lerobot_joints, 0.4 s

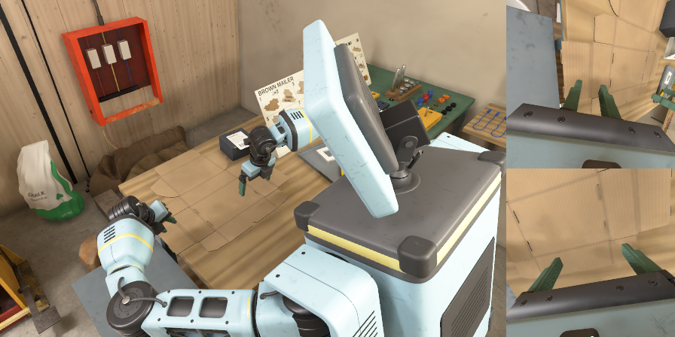R joints 110 23 -99 90 -99 77 -110, 543 -88 954, 18 0 -98, -2 -100 -1, 110. L joints 89 43 -74 72 -77 64 11, 615 227 933, 17 -55 -82, -20 -83 52, 32. Torso joints 465. Base. Camera -104 518 1760, 57 -52 -64, -69 -73 -1
{"right_j1.pos": 109.9, "right_j2.pos": 23.3, "right_j3.pos": -99.0, "right_j4.pos": 90.3, "right_j5.pos": -98.8, "right_j6.pos": 77.4, "right_j7.pos": -110.0, "right_grip.pos": 100, "left_j1.pos": 89.0, "left_j2.pos": 42.6, "left_j3.pos": -73.8, "left_j4.pos": 71.5, "left_j5.pos": -77.1, "left_j6.pos": 64.2, "left_j7.pos": 11.5, "left_grip.pos": 29, "t1.pos": 465.4, "forward.pos": 0.0, "left.pos": 0.0, "turn_left.pos": 0.0}

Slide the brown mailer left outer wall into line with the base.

{"right_j1.pos": 109.9, "right_j2.pos": 23.2, "right_j3.pos": -99.0, "right_j4.pos": 90.2, "right_j5.pos": -98.8, "right_j6.pos": 77.4, "right_j7.pos": -110.1, "right_grip.pos": 100, "left_j1.pos": 71.1, "left_j2.pos": 46.2, "left_j3.pos": -59.0, "left_j4.pos": 64.0, "left_j5.pos": -51.3, "left_j6.pos": 61.4, "left_j7.pos": -7.6, "left_grip.pos": 29, "t1.pos": 465.3, "forward.pos": 0.0, "left.pos": 0.0, "turn_left.pos": 0.0}
